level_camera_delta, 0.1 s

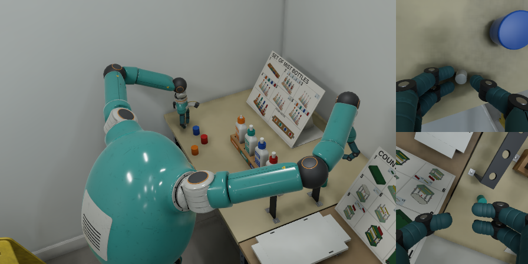R 419 1045 1098, 1 100 0, -78 1 62, 22, tips 0 -20 129, 12 19 131, -12 19 130. L -164 1273 1638, 1 100 7, -13 7 -99, 20, tips 0 19 145, 12 -18 146, -12 -17 147. Base. Camera 2078, -5 63 77, 100 8 0

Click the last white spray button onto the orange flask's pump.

R500501500500500500501t500499500i500500500m500500500 L499507500500500500498t500497500i500503500m500503500 B500500500
